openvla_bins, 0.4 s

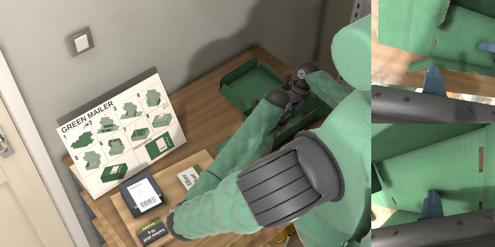R 404 -25 1976, -26 80 54, 74 -19 64, 0. L 320 38 1808, 9 54 84, 77 -57 29, 0. Base. Camera 1515, -7 -65 -75

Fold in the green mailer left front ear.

128 128 128 128 128 128 0 144 178 138 117 131 127 1 128 128 128
